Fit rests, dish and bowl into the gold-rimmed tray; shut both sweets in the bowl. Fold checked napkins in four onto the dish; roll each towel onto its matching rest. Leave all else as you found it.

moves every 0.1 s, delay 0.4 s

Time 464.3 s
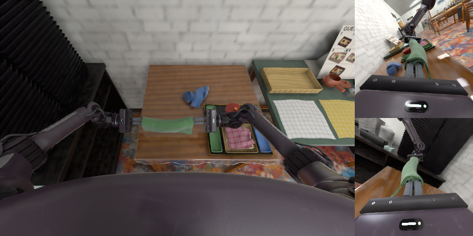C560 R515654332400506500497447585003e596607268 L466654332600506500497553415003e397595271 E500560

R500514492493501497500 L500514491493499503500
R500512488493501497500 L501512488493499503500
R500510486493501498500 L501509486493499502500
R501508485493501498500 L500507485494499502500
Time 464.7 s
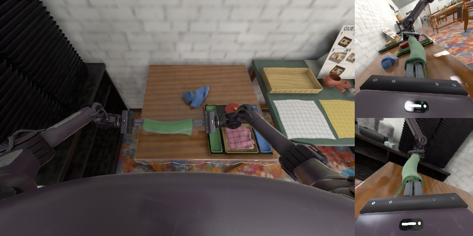C560 R515661332401512500495455589003e593607270 L466661332599512500495545411003e400596275 E500560

R500507485493501498500 L500507485494499502500
R500507485493501498500 L500507484493499503500
R500507484493501497500 L500507484493499503500
R500506483493501497500 L501507484493498503500
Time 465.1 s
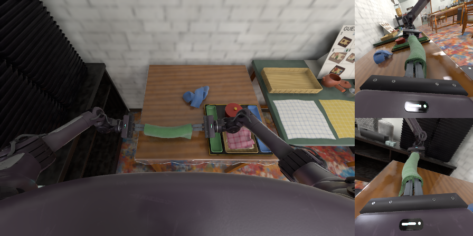C560 R515666328401516500495465594003e593609268 L466666328599515500494535406003e401598273 E500560

R501506485493502498500 L501506484493498503500
R501505488495502498500 L500504487494499502500
R500503491496501498500 L500503492496499501500
L500502496
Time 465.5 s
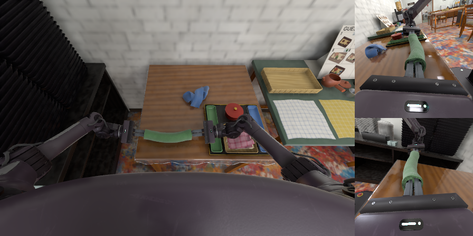C560 R515670321402520500495476597003e594611262 L466670321598520500495525403003e399600267 E500560

L500500498
hold
R501500499
hold
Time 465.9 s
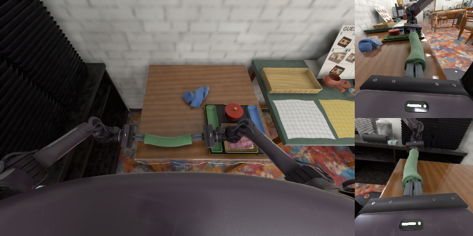C560 R515672317403523500496483598003e596613256 L466672317598522500496517402003e397602262 E500560

R500499499
R500499499 L500499499499500500500
R500501497497501499500 L501501497497500501500
R500503494494501498500 L501502494495499502500
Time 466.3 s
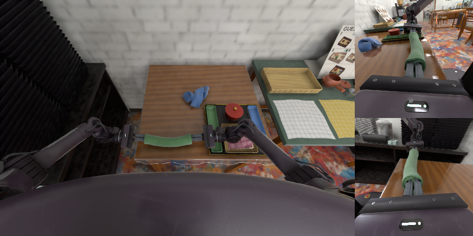C560 R515672317403523500496483598003e596612256 L466672317598522500496517402003e397602261 E500560

R500504491492502497500 L501503491492498504500
R500505489490503496500 L500505489490497505500
R500506488490503496500 L500506489490497504500
R500506489490503496500 L501507489489497504500e504508489
R499506490489504496500e489509487 L502507490489496504500e507511487
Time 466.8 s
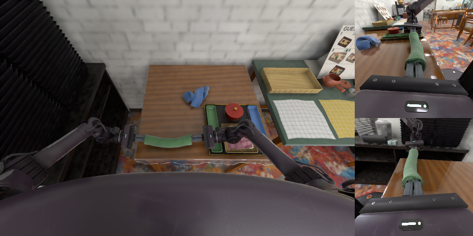C560 R515673316403524500497487599003e595613255 L466673316597523500497513401003e397602260 E500560

R499507490489504496500e477515484 L502506489489496503500e508511487
R499506490491503497500e476514487 L502504491492497502500e509510490
R500504493494502499500e482510492 L501503493494498502500e509509493
R500502495e490505497 Le506506497
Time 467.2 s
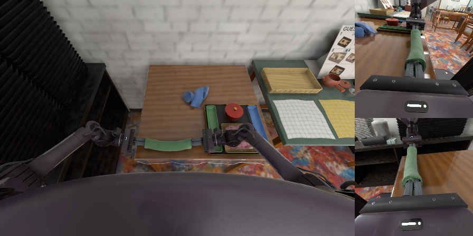C560 R514675311405530500501503600003e596614250 L467675312595530500501497400003e396604255 E500560

Re496502500
R501501498499501501500 L501499499
hold
hold
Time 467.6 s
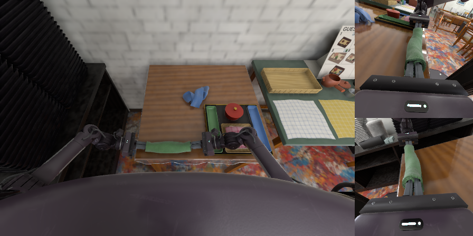C560 R514678309406535500506515599003e588619244 L467678308594534500506484401003e400608249 E500560

hold
R500499498503499502510
R500498498505498502506e505498502
hold
